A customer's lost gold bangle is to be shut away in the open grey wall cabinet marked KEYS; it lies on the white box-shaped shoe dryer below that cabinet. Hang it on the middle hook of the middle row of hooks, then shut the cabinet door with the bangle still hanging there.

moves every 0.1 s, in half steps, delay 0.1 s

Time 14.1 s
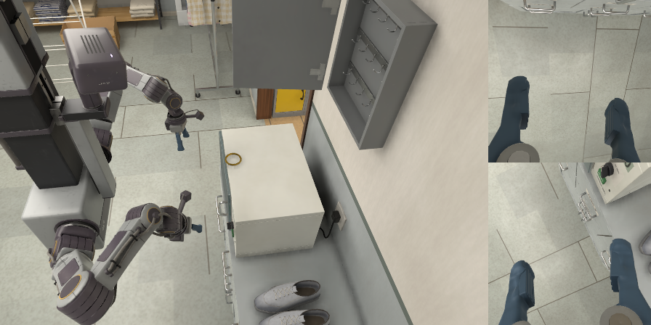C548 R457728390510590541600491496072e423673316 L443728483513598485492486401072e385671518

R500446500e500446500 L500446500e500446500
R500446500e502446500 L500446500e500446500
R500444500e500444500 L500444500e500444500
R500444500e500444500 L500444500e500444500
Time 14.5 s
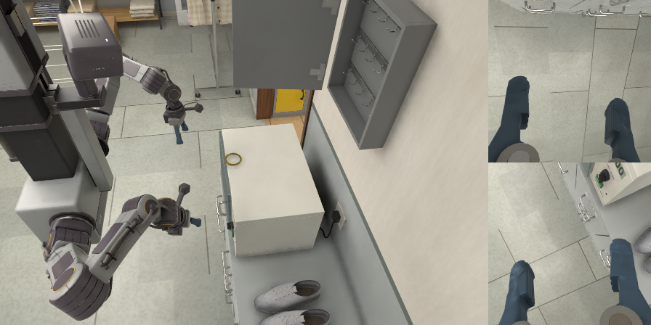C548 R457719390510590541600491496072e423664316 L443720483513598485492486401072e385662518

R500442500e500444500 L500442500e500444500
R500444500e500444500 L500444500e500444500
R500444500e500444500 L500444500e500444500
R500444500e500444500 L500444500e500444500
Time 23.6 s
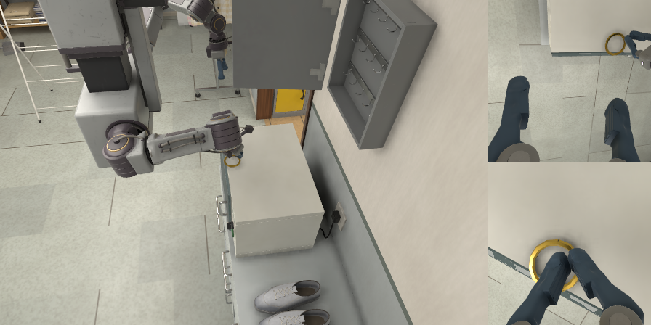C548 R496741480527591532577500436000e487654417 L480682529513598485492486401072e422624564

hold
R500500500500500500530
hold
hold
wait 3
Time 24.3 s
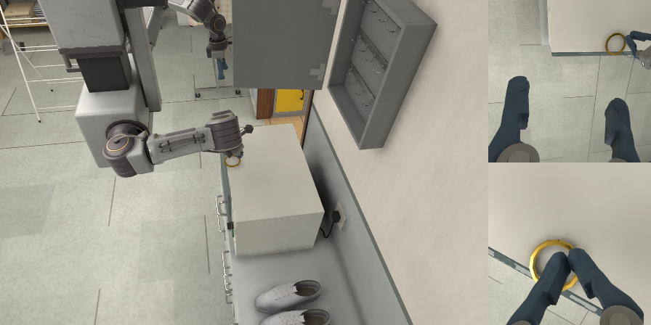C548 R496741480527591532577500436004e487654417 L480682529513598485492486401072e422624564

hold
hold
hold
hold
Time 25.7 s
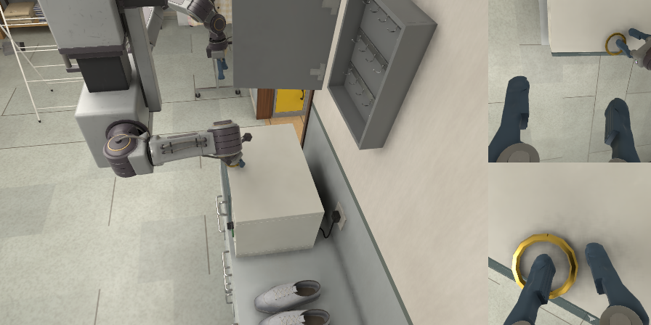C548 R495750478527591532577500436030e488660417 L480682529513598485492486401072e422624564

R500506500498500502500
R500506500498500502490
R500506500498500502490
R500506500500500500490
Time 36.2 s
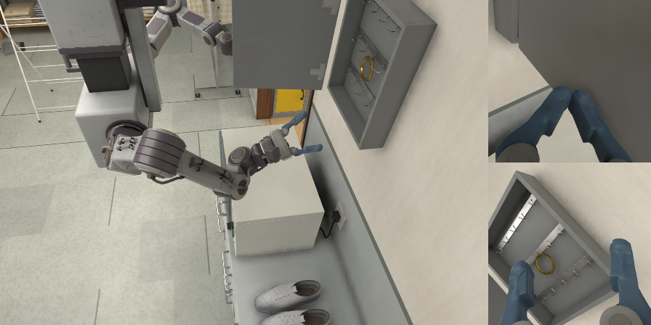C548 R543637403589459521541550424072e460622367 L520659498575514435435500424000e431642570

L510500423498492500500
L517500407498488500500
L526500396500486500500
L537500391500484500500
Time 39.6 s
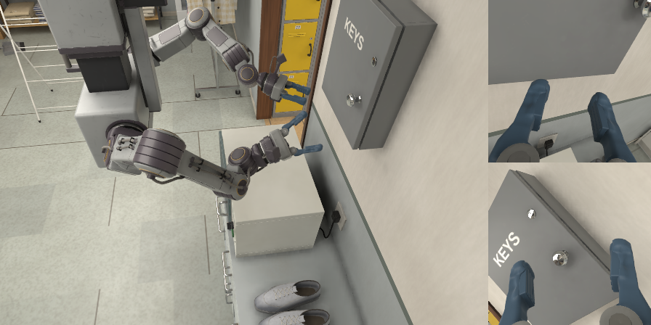C548 R543637403589459521541550424072e460622367 L544655462594514468467500406047e461632533

L471494511
hold
L496498502
hold
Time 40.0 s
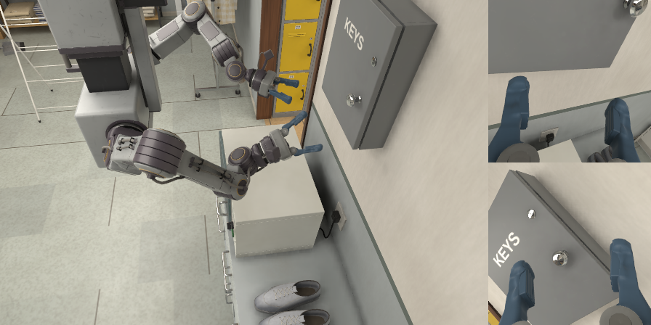C548 R543636403589459521541550424072e460622367 L539654464594513468467500406072e460631535

hold
hold
hold
hold
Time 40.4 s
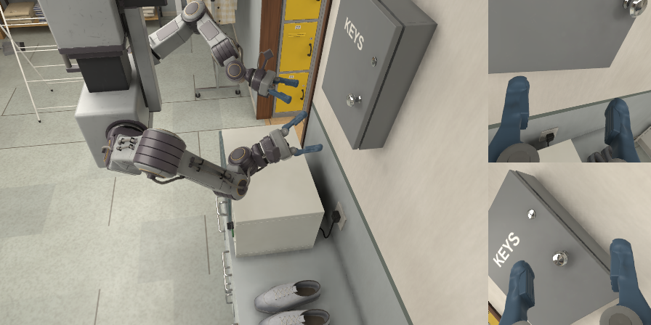C548 R543636403589459521541550424072e460622367 L538654464594513468467500405072e460631535

hold
hold
hold
hold
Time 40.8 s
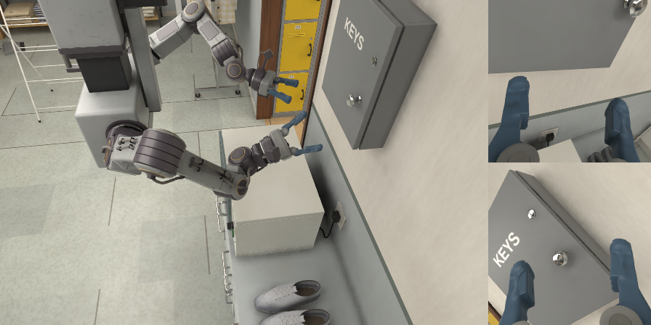C548 R543636403589459521541550424072e460622367 L538654464594513468467500405072e460631535

done
